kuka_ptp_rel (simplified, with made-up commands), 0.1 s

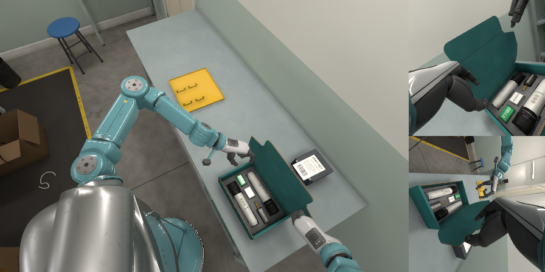R joints 81 45 -56 94 100 -69 -70, 566 -156 256, 49 14 -86, -22 98 3, 27, tips 15 18 125, 15 76 125, 6 44 74. L joints 97 55 -98 120 43 -39 70, 527 117 180, 16 -33 -93, -90 34 -28, 27, tips 15 -18 124, 15 -76 125, 7 -43 74. Torso joints 281. Base. Camera 282 -81 939, 19 43 -88, 89 -46 -3

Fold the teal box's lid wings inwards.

R: PTP_REL {A1 1.25, A2 -2.50, A3 0.42, A4 -5.96, A5 2.49, A6 -4.18, A7 -6.52}
R: GRIP(28.0)
L: PTP_REL {A1 3.15, A2 -0.34, A3 -2.12, A4 -1.56, A5 6.57, A6 1.69, A7 -8.32}
L: GRIP(26.9)
